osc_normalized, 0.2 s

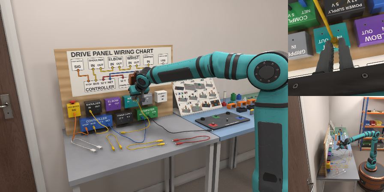R 714 382 221, 72 19 -67, -25 97 0, 11. Camera -416 562 517, 95 -20 -24, -22 -98 -4

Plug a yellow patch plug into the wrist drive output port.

[0.088, -0.101, -0.142, 0.000, 0.000, 0.000, 1.00]
